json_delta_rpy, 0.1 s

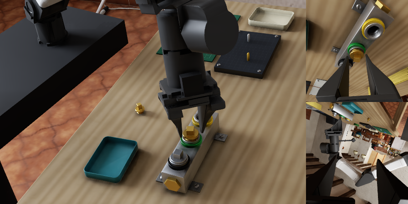R 203 -134 167, 53 81 -25, -85 48 -24, 75. L 517 150 68, 23 -23 -95, 71 71 0, 32. Camera 871 -354 606, -51 61 -61, 82 56 -12

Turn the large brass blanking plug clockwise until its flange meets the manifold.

{"left": {"position": {"x": 0.0, "y": -0.7, "z": 1.0}, "rotation": {"roll": 0.1, "pitch": 0.0, "yaw": 9.8}}}
